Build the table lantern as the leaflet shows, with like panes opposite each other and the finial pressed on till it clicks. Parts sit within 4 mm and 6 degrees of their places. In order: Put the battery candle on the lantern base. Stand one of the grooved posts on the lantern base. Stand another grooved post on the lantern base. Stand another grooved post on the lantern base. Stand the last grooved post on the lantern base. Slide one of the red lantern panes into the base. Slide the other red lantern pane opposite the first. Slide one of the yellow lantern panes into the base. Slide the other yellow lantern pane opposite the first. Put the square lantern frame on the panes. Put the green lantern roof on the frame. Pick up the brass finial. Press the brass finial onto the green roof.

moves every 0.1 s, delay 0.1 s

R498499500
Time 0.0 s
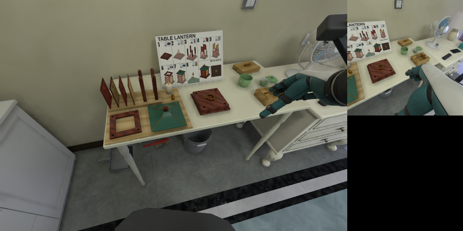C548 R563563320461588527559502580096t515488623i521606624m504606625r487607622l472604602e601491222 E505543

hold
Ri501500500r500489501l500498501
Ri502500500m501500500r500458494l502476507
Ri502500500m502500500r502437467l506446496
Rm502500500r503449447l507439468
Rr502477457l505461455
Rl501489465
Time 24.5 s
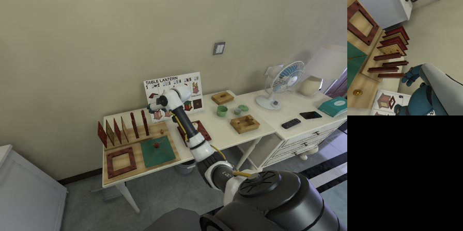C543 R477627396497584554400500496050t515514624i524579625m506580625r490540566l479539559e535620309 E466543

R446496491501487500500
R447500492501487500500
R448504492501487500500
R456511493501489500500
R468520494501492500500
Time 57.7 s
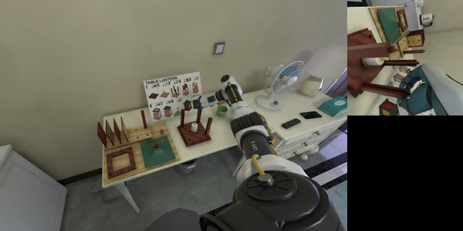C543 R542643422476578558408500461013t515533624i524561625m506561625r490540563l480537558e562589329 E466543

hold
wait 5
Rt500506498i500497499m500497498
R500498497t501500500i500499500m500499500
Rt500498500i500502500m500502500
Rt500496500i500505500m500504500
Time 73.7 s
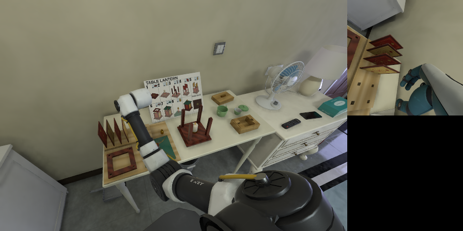C543 R444627389508585551401502512027t515526624i524568625m506568625r490540566l479539560e495615299 E466543

R455508502499480501500
R455511502499479501500
R459516502500481501500
R466524501500485501500
R477530500500489501500
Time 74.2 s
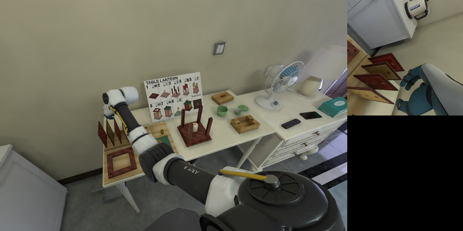C543 R421633391490586549403502477027t515526624i524568625m506568625r490540566l479539560e487601308 E466543

R491533499500494501500
R500531499
R502525498
R501514499500500500500
R500506498
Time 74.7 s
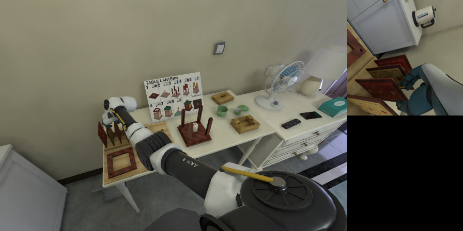C543 R415649391484586548406501467027t515526624i524568625m506568625r490540566l479539560e486595312 E466543

hold
hold
hold
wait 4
R500497498
hold
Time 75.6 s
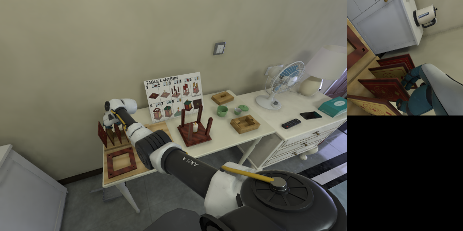C543 R415651391484587547406501467027t515526624i524568625m506568625r490540566l479539560e486594312 E466543

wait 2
Rt500505500i500496500m500495500
R500497498
Rt500505500i500496500m500495500
Rt500504500i500496500m500495500
Rt500504500i500496500m500495500
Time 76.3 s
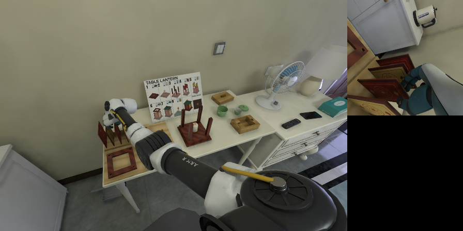C543 R415650391484587547406501467018t515531624i524564625m506563625r490540566l479539560e486594312 E466543

Rt500504500i500496500m500495500
Rt500505500i500496500m500495500
Rt500505500i500496500m500495500
Rt500505500i500496500m500495500
Rt500505500i500495500m500495500
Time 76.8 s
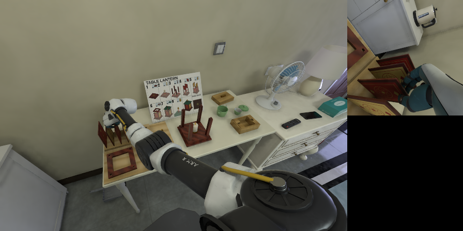C543 R415651391484587547406501467005t515537625i524558625m506555625r490540566l479539560e486594312 E466543

Rt500500499i500495500m500500499
Rt500500499i500495500
Rt500508498i499499499m500496498l500500499
Rt501515496i499497498m500493498r500500498l501501498
Rt502519494i498496497m500491497r500500497l501500497
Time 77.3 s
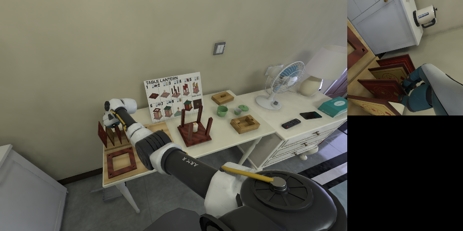C543 R415651391484587547406501467001t515537625i524553626m506554625r490540566l479539560e486594312 E466543

Ri498494497m499491496l502498499
Rl501498499
Ri499494498m499493496
Rl501499501
hold
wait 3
